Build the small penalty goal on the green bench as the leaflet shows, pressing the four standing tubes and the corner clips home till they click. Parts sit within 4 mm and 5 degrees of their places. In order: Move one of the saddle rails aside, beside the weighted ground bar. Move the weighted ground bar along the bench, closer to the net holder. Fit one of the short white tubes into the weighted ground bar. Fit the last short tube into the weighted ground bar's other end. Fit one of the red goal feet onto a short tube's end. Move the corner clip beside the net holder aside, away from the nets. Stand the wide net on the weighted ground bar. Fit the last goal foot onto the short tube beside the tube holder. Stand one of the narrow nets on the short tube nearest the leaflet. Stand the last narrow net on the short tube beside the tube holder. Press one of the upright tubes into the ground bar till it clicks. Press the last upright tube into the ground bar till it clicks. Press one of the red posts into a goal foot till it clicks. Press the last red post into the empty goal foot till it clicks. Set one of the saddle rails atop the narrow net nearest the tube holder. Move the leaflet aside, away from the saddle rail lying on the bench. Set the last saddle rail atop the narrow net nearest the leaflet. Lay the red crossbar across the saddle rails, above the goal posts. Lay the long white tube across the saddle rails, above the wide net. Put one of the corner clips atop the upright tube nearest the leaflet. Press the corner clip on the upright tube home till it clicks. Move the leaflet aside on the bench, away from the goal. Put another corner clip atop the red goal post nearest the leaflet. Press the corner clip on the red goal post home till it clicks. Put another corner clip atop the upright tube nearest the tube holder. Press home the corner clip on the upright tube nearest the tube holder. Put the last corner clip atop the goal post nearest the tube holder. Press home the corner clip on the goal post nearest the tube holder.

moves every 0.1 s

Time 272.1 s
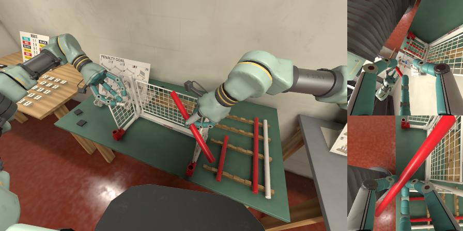C546 R515592331458588523573518566011t500475646i504506646m492505643e610544299 L449587357568564464473567569040t500528646i524486647m476486646e389557310 E508546

R442524518512485504500
R444528517512485504500
R446531516513486503500
R448532516513486503500
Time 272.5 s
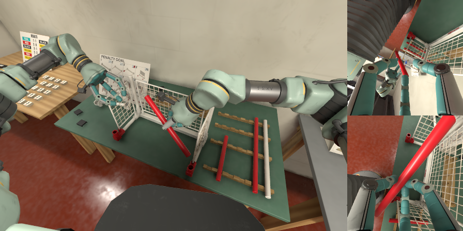C546 R495602338450583527560510580011t500475646i504506646m492505643e595553308 L449587357568564464473567569040t500528646i524486647m476486646e389557310 E508546

R450532515512487503500i482479482m514488490
R457527513511489503500
R466522510509491502500
R480513506
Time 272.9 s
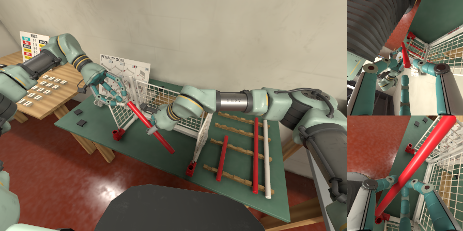C546 R480612342444578529548501588011t500475646i504505646m492505643e583562313 L449587356568564464473567569040t500528646i524486647m476486646e389557310 E508546

hold
hold
Rt500524488i483478482
R501499499500500501500
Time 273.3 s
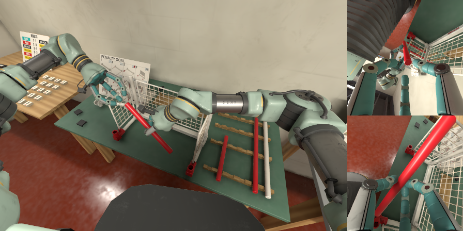C546 R478613343444577530547501588011t500475646i504505646m492505643e581563313 L449587356568564464473567569040t500528646i524486647m476486646e389557310 E508546

hold
Rm513489490
hold
R501498498
L502498498
R501498497 L503499498
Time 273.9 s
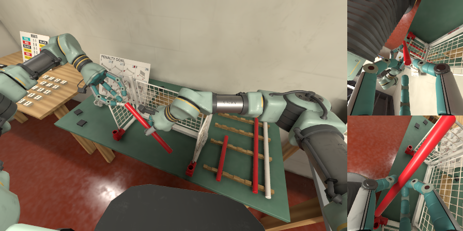C546 R478613343443577529547501588011t500475646i504505646m492505643e581564313 L449587356568564464473567569040t500528646i524486647m476486646e389557310 E508546

hold
Ri484478482m512489491 L502499498
hold
hold
L506503498499502501500
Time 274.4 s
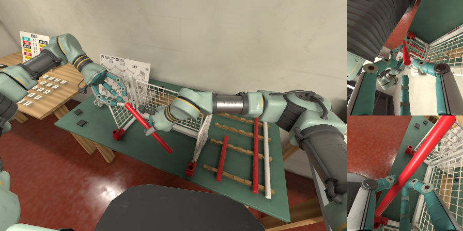C546 R478613343443577529547501588011t500475646i504505646m492505643e581564313 L449587356568564464473567569040t500528646i524486647m476486646e389557310 E508546

L512508498497504502500
L517512496497504502500
L517513494
Ri484477483m511490492 L515513491
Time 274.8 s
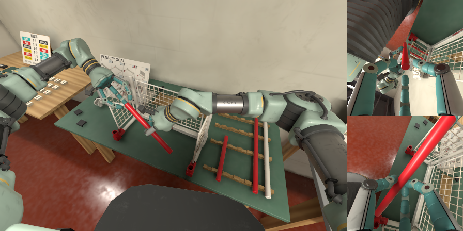C546 R478613343443577529547501588011t500475646i504505646m492505643e581564313 L454592355565564459475569568040t500528646i524486647m476486646e392558312 E508546

L514511490
L510507492500500500500
hold
hold
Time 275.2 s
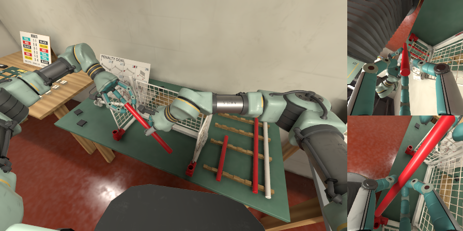C546 R478613343443577529547501588011t500475646i504505646m492505643e581564313 L457595354565564459475569568040t500528646i524486647m476486646e392561312 E508546

hold
hold
Lt500496500i496502500m503502500
Rt500525487i485477482m510490492 Lt500495500
Li496502500m503502500
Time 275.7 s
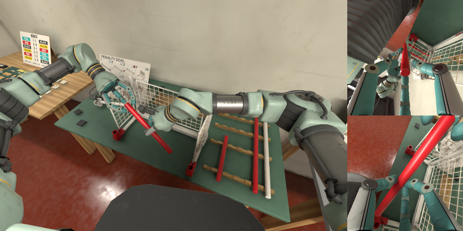C546 R478613343443577529547501588011t500475646i504505646m492505643e581564313 L457595354565564459475569568035t500525646i522487647m477487646e392561312 E508546

Lt500495500i496502500m503502500
Lt500495500i496503500m503502500
Li496503500m503502500
Lt500495500i495503500m504502500
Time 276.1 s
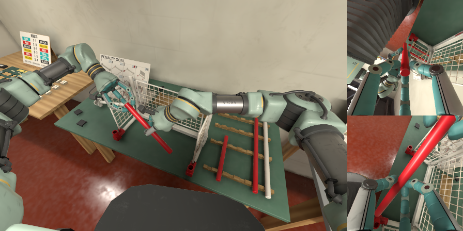C546 R478613343443577529547501588011t500475646i504505646m492505643e581564313 L457595354565564459475569568024t500519646i517491647m481489646e392561312 E508546

Ri485477483m509490493 Lt500495500i495502500
Lt500495500i495502500m504502500
Lt500501500i499500500
Lm504502500
R501498499 Lt500489495i487509492m511507494
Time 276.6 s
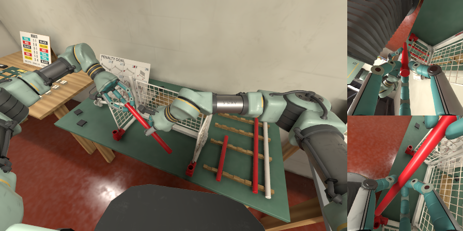C546 R478613343443577529547501588011t500474646i504505646m492504643e581564313 L457595354565564459475569568019t500517647i515491647m484491647e392561312 E508546

Lt500479489i475515483m522513485
Lt500479489i474515482m522513484
Li475514483
Lt500481490
Lm522512486
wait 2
Rt500514494i490490492m504495497
Rt500501500i499500500m501500500
Rt500499500i501501500m499501500
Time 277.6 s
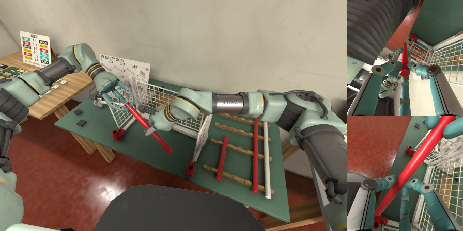C546 R478612343443577529547501588012t500474646i504505646m492505644e581563313 L457595354565564459475569568014t500514646i513492646m486492646e392561312 E508546

Rt500497500i503501500m498501500
Rt500497499i503501499m497501499
Rt500493500i512505500m489506501
Rt500491500i521509500m486508502
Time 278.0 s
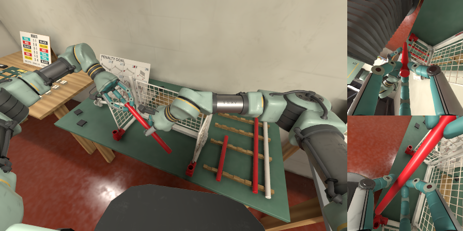C546 R478613343443577529547501588022t500469646i508508646m488507644e581563313 L457595354565564459475569568014t500514646i513492646m486492646e392561312 E508546

Rt500496500i518508501m487507503
Rt500501500i511505501
Rt500505500m496502501
Rt500505500
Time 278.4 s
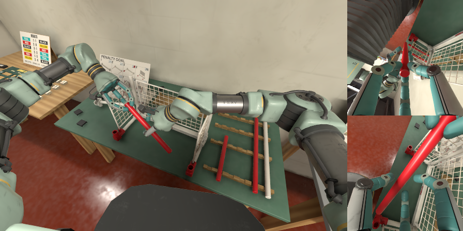C546 R478612343443577529547501588045t500465647i525515647m476514646e581563313 L457595354565564459475569568014t500514646i513492646m486492646e392561312 E508546

Ri501500500
Rt500502500
hold
R505494496
R512484493
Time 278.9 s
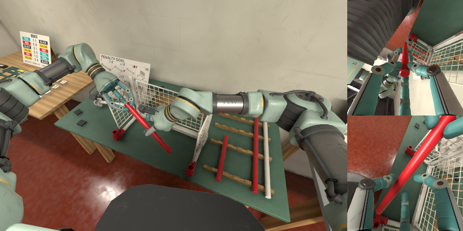C546 R479612343443577529547501588044t500470647i526515647m475515646e581563313 L457595354565564459475569568014t500514646i513492646m486492646e392561312 E508546

R523473488499501500500
R535464484496504499500 Li475513483m522511485
R547464481492509498500
R558467481487514497500
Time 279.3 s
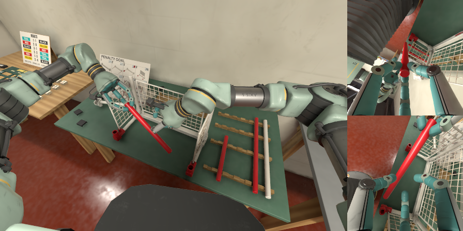C546 R489602338445579529551504586044t500470647i526515647m475515646e591555310 L457595354565564459475569568014t500514646i513492646m486491646e392561312 E508546

R566476482484519496500 L495497501502500503500
R571486484483521496500 L485495506505500509500
R574496485484522495500 L471491514511500517500
R575503486484522495500 L457489520516499526500
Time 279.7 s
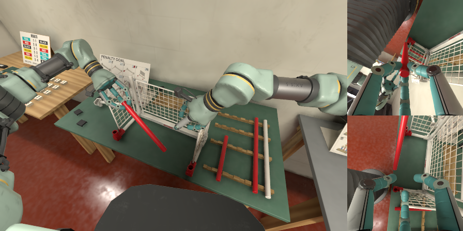C546 R513596333456586525570516569044t500470647i526515647m475515646e608548301 L452594356558572463469563572014t500514646i513491646m486491646e391557312 E508546

R574507487485522495500 L447487525519499532500
R573511488485522495500 L442486527521499535500t500480488i472516480m526514482
R570517490485523494500 L442487528521499535500t500477486i470517477m529515479
R566526494485524494500 L444489527521499533500t500475484i467519473m531517476
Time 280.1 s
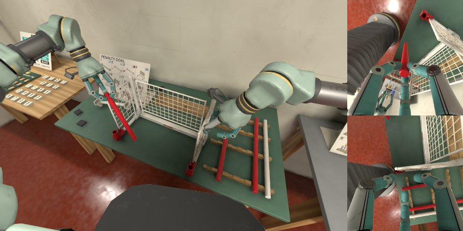C546 R539600329467592520587522544044t500470647i526515647m475515646e622548288 L431591366525595484450527582014t500513646i513491646m486491646e390544311 E508546

R557537499486525493500 L455499522517499527500
R547546505488526492500 L472513513511500518500
R535553509489525492500 L488520505505500509500
R525558513491523492500 L496515501502500503500t500478487i470517477m529515479
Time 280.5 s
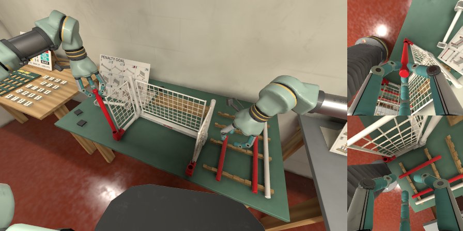C546 R557616330480597513598519512044t500470647i526515647m475515646e627553283 L418594373500600499446501584014t500513645i512491646m486491646e388542310 E508546

R517561515492522492500 Lt500483491i475514483m523512485
R514561516493521492500
R512561515493521492500
R512561515494521493500
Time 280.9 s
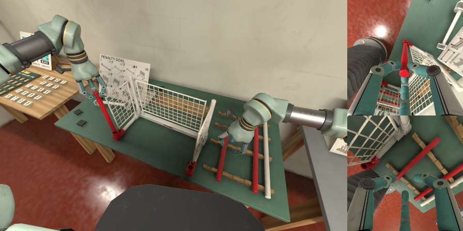C546 R563635335490599507599511487044t500470647i526515647m475515646e622563288 L418595373500600500446500584014t500514646i513491646m486491646e388543309 E508546

R511556514495519493500
R510547512495516494500
R507532509497511496500
R504517504
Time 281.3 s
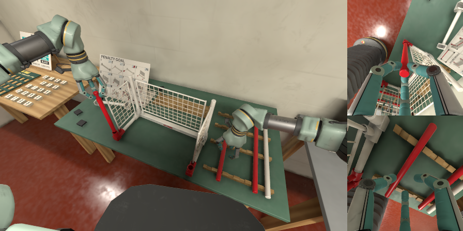C546 R567656340500600500593500464044t500470647i526515647m475515646e614573293 L418595373500600500446500584014t500514646i513491646m486491646e388543309 E508546

hold
hold
hold
hold
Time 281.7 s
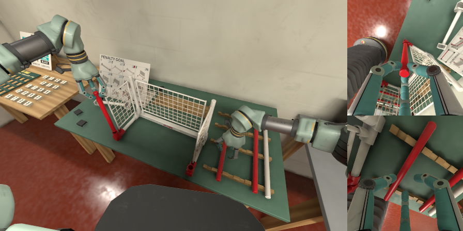C546 R567657341500600500593500462044t500470647i526515647m475515646e614574293 L418595373500600500446500584014t500514646i513491646m486491646e388543309 E508546

hold
hold
R500499500 L500498499
L500498499
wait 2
L500502500t499482490i475513483m524511485
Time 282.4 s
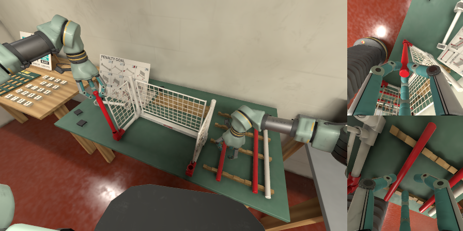C546 R567657341500600500593500462044t500470647i526515647m475515646e614574293 L418595373500600500446500584014t500514646i513491646m486491646e388543309 E508546

L499505500
hold
hold
hold
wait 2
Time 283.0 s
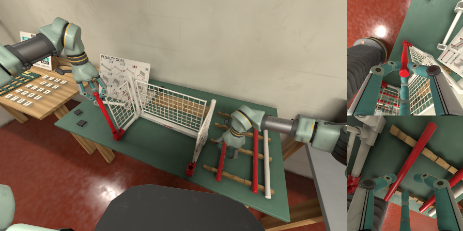C546 R567657341500600500593500462044t500470647i526515647m475515646e614574293 L417597374500600500446500584014t500513646i513491646m486491646e388543309 E508546

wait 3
L501499498
L501502498
L501504498
L501505499
L501505499
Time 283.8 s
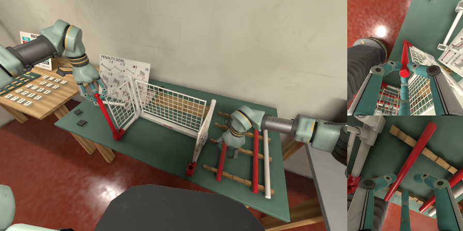C546 R567657341500600500593500462044t500470647i526515647m475515646e614574293 L417599374500600500446500584014t500514646i513491646m486491646e388544309 E508546

L501505499
L501505498
L500505498
L500505498
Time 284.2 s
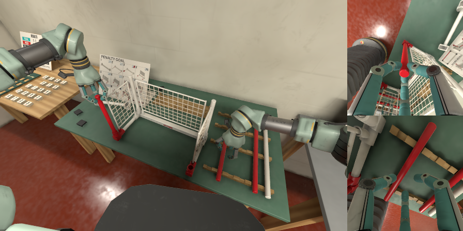C546 R567657341500600500593500462044t500470647i526515647m475515646e614574293 L417601373500600500446500584014t500514646i513491646m486491646e388546309 E508546

L501505499
L501505499500500500500
L501505499
L501505498
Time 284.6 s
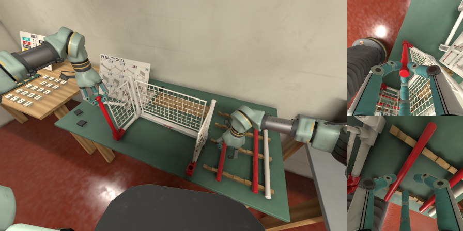C546 R567657341500600500593500462044t500470647i526515647m475515646e614574293 L417604374500600499446501584014t500514646i513491646m486491646e388547309 E508546

L501506498
L501506498t499483491i474512483
L501505499
L501505499
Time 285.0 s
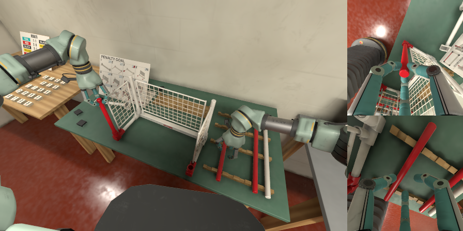C546 R567657341500600500593500462044t500470647i526515647m475515646e614574293 L418606374500600500446500584014t500513646i512491646m486491646e388548309 E508546

L500508499t499480489i472515480m527513482
L500510498t499478487i469516477m529514479
R499499500 L499512498499500500500t499476485i467518474m532516476
L499514498t499476485
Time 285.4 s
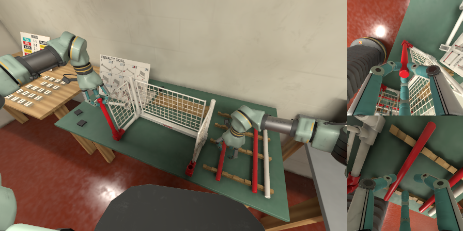C546 R567657341500600500593500462044t500470647i526515647m475515646e613574294 L418606374501600500446500584014t500513645i512491646m486490645e387549310 E508546

L498515498t500476484i469520474m529519477
L499500500500500500500
L498499499
hold
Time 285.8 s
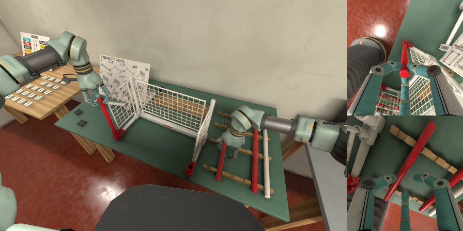C546 R567657342500600500593500462044t500470647i526515647m475515646e613574294 L418606375501600500446500584014t500513645i512492646m486492645e387549310 E508546

hold
hold
hold
R501498498 L500500497499500501500t500477486i471518478m527516480
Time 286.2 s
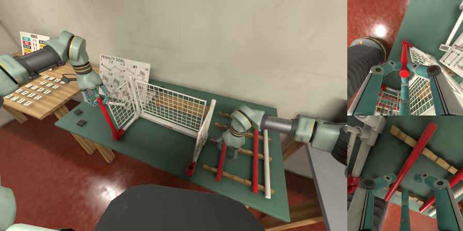C546 R567657341500600500593500462044t500470647i526515647m475515646e614574294 L418606374501600500446500584014t500513645i512492646m486492645e387549309 E508546

R501498498500501500500 Lt500489495i486509492m513508493
Lt500501500i500500501m500500501
L501499498t500502500i501499500m499499500
L501488498t500503500i502499500m498499500
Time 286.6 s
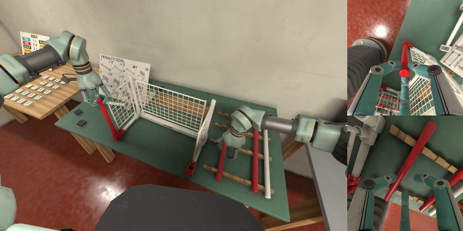C546 R567657341500600500592500462044t500470647i526515647m475515646e614574293 L417606374500600499446501584018t500516646i514491647m484491646e388548309 E508546

L502475496t500503499i503498499m497498499
R500499498 L507462482t500508500i508496499m493496500
L514458463i507497500
L521461445t500506501m496498501
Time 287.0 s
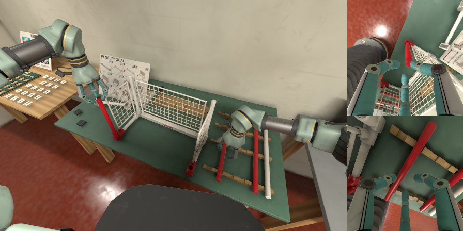C546 R567657340500600500592500462044t500470647i526515647m475515646e614574293 L420596368500600499446501584031t500523646i520488646m479488646e385543306 E508546

L524465436
L525468432
L525470434
L522475443
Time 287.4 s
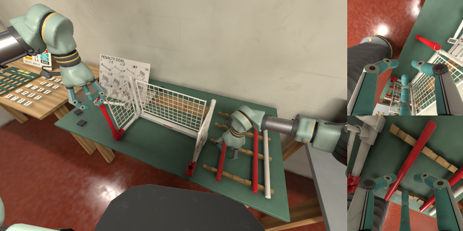C546 R567657341500600500592500462044t500470647i526515647m475515646e614574293 L428584347500600500446500584035t500525646i522487646m477487646e378539298 E508546

L517480456498500501500i501500500
L510488473
L505493487
hold
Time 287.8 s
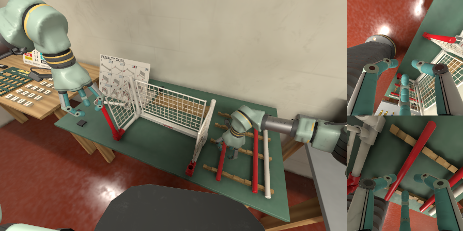C546 R567657341500600500592500462044t500470647i526515647m475515646e614574294 L432579335499600499446500584035t500525646i522487646m477487646e377537296 E508546

hold
L501499499
R501500499
R501507499
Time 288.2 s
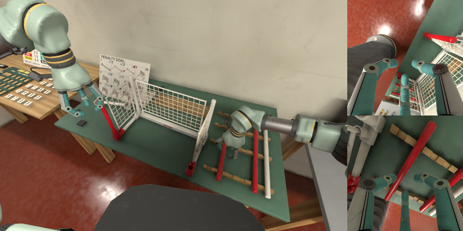C546 R567657341500600500592500462044t500470647i526515647m475515646e614574293 L432579335499600499446501584035t500525646i522487646m477487646e377537296 E508546

R501516500
R500524500
R500527500
R500526500
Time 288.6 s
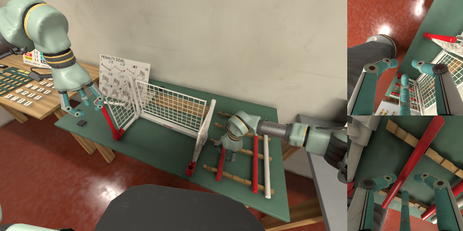C546 R567666341500600500592500462044t500470647i526515647m475515646e612578293 L432579335499600499446501584035t500525646i522487646m477487646e377537296 E508546

R500522499
R500513499
hold
R501500499501500500500
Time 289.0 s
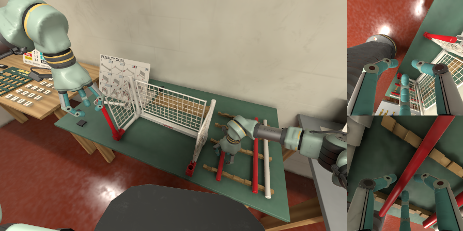C546 R567671341500600500592500462044t500470647i526515647m475515646e610582293 L432579335499600499446501584035t500525646i522487646m477487646e377537296 E508546

hold
hold
R500499499t500504500i496498500m503498500
Rt500505500i496497500m504498500
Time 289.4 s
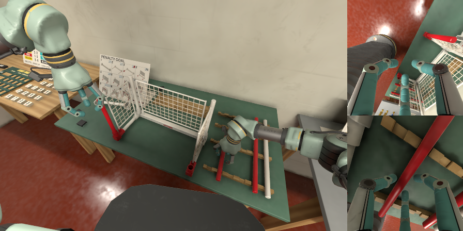C546 R567671341500600500592500462040t500472647i525515647m476514646e610582293 L432579335499600499446501584035t500525646i522487646m477487646e377537296 E508546

Rt500505500i496497500m504498500
Rt500505500i496497500m504498500
Rt500505500i495497500m504498500
Rt500505500m504498500
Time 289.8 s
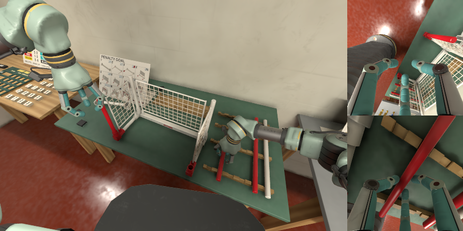C546 R567671341500600500592500462031t500477647i521512647m480512647e610582293 L432579335499600499446501584035t500525646i522487646m477487646e377537296 E508546

Rt500499500i499500500m504497500
Rm504497500
Rt500499499m505497499
Rm505496500
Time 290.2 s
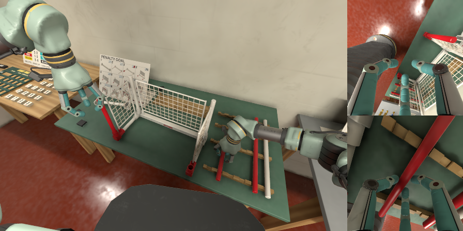C546 R567671341500600500592500462028t500475647i519512647m484510647e610582293 L432579335499600499446501584035t500525646i522487646m477487646e377537296 E508546

Rm505496500
Ri499499499m501499499
Rt500509497i489493495m510493494
Rt500517493i479488489m519488487
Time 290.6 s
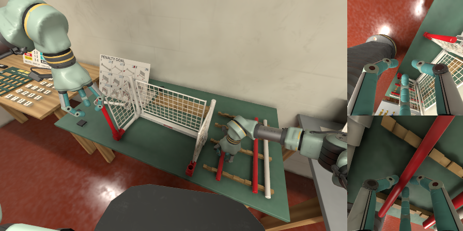C546 R567671341500600500592500462022t500476646i515509645m487509646e610582293 L432579335499600499446501584035t500525646i522487646m477487646e377537296 E508546

Rt500522489i475485484m525484481
Rt500522489i483488488m520485485
Rt500524488i490488492m513486489
Rm512485490
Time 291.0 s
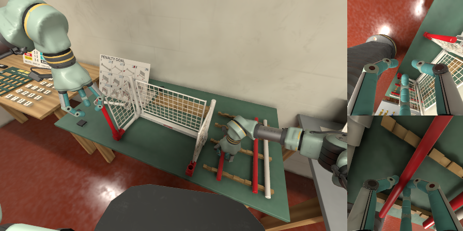C546 R567671341500600500592500462012t500477646i507507642m495508642e610582293 L432579335499600499446501584035t500525646i522487646m477487646e377537296 E508546

Ri491488493
Rt500523489i491487493m511484490
R500496499 L502498498501500499500t500503500i502499500m498499500
R500487499m510483490 L512495496500500497500
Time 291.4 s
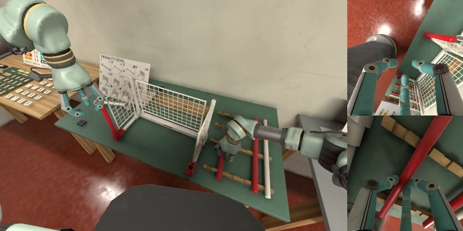C546 R567671341500600500592500462012t500477646i507507642m494507643e610582293 L433579335500600499446501584038t500527646i523487646m477487646e377537296 E508546

R499474497500502501500 L524491493500500494500
R492458492499510508500t500524488i492486492m510483490 L541485489500500490500
R485447484498519515500 L553481486500499487500
R479440479496526521500i493486493m509482491 L562478483499499485500
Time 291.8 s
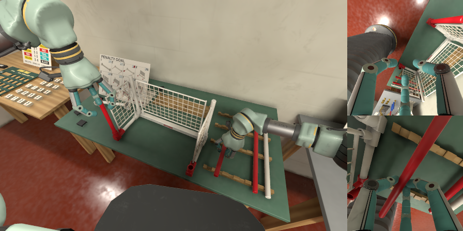C546 R564659339492600500588507452012t500477646i507507642m494507643e616577291 L445575332510600499446506584040t500528646i524486646m476486646e380538300 E508546

R475437475494530524500 L566477482499499484500
R473437474492531526500 L567477482499500483500
R473437473490531526500t500525487i494486493m508482490 L566478483499500483500
R473437474488530526500 L564479483499500483500
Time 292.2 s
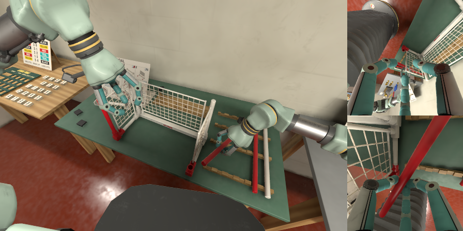C546 R553634329460592501555525420012t500476647i508506642m495507643e625575281 L471567326531595498448519583040t500528646i524486646m475486646e390540310 E508546

R473438474486528526500i495486494m507481491 L563479483499500483500
R473439475484526525500 L561479483499500484500
R473441475483525525500m506481491 L560480484500500484500
R474443476482523524500 L558484485500499485500
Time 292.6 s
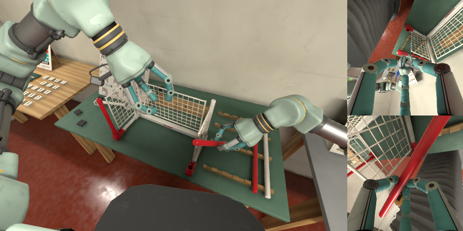C546 R542612321435576502519519404012t500476647i508506643m494506643e631575272 L493560321548587498452529583040t500528646i524486646m475486646e402542320 E508546

R475446477482521523500i496486494m505481491 L555491487500499486500
R479454480483517520500 L544503490
R483463484486513516500 L531514494499500495500
R489477491492508510500t500526486i497486495m504481492 L516514497
